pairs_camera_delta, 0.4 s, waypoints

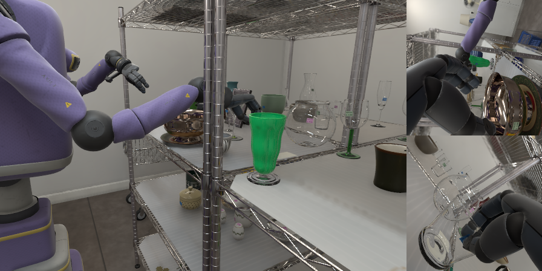R 154 -44 795, 57 79 23, 72 -61 33, 0, tips 17 33 104, 26 45 107, 7 45 107. L -234 -183 1013, 67 72 17, -29 4 95, 54, tips 17 -5 106, 26 -75 107, 7 -75 107. Camera 643, 1 -97 -24

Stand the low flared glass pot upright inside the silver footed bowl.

R: position x=-79 y=-105 z=+20 rotation rx=+0.1 ry=-15.8 rz=-4.2 thumb thumb_x=+4 thumb_y=+27 thumb_z=-13 index index_x=+0 index_y=-22 index_z=-15 middle middle_x=+0 middle_y=-13 middle_z=-7 | L: position x=+0 y=+0 z=+0 grip=-1 thumb thumb_x=+0 thumb_y=+0 thumb_z=+0 index index_x=+0 index_y=+0 index_z=+0 middle middle_x=+0 middle_y=+0 middle_z=+0
